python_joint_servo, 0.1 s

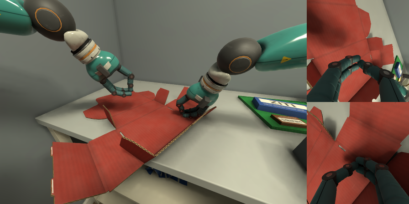R joints 71 54 -75 102 -124 55 -6, 533 -123 840, 42 23 -88, -13 -94 -31, 0, tips 0 -8 143, 12 3 146, -12 1 143. L joints 76 59 -71 103 -108 46 -3, 548 92 927, 41 -45 -79, 24 -78 58, 0, tips 0 7 143, 12 -2 146, -12 -4 146. Torso joints 481. Base. Head 0 28. Camera 199 0 1064, 88 0 -47, 0 -100 0
right.servo_j([1.246, 0.938, -1.316, 1.788, -2.165, 0.961, -0.098])
right.gripper.move(0.000)
right.move_thumb(0.000, -0.008, 0.143)
right.move_index(0.012, 0.003, 0.146)
right.move_middle(-0.012, 0.001, 0.143)
left.servo_j([1.324, 1.028, -1.238, 1.803, -1.879, 0.800, -0.048])
left.gripper.move(0.000)
left.move_thumb(0.000, 0.007, 0.143)
left.move_index(0.012, -0.002, 0.146)
left.move_middle(-0.012, -0.004, 0.146)
torso.move(0.481)
base.move(0.000, 0.000, 0.000)
head.move(0.002, 0.488)

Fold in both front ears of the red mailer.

right.servo_j([1.244, 0.935, -1.318, 1.784, -2.169, 0.962, -0.096])
right.move_thumb(0.000, -0.007, 0.143)
right.move_middle(-0.012, 0.009, 0.147)
left.servo_j([1.273, 1.158, -1.220, 1.931, -1.865, 0.783, -0.052])
left.move_thumb(0.000, 0.008, 0.143)
left.move_middle(-0.012, -0.003, 0.146)
